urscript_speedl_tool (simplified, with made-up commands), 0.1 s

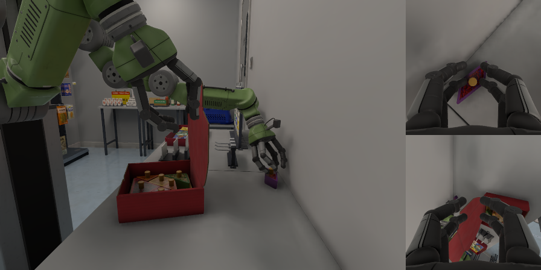R -39 54 384, 44 85 29, -85 50 -17, 24, tips 18 -20 146, 18 20 147, -18 20 147, -18 -20 146. L 238 265 683, 33 82 -47, -82 0 -57, 23, tips 18 20 146, 18 -20 147, -18 -20 146, -18 20 146. Base. Camera 1083, 0 23 97, 100 -1 0

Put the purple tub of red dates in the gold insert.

right: speedl(in_tool([0.000, 0.000, 0.000, 0.00, 0.00, 0.00]), a=5)
right: rq_move(207)
right: set_thumb([0.000, 0.000, 0.000])
right: set_index([0.000, 0.000, 0.000])
right: set_middle([0.000, 0.000, 0.000])
right: set_ring([0.000, 0.000, 0.000])
left: speedl(in_tool([0.000, 0.000, 0.000, 0.00, 0.00, 0.00]), a=5)
left: rq_move(214)
left: set_thumb([0.000, -0.021, 0.000])
left: set_index([0.000, 0.041, -0.009])
left: set_middle([0.000, 0.029, 0.001])
left: set_ring([0.000, -0.036, 0.001])
set_base([0.000, 0.000, 0.00])
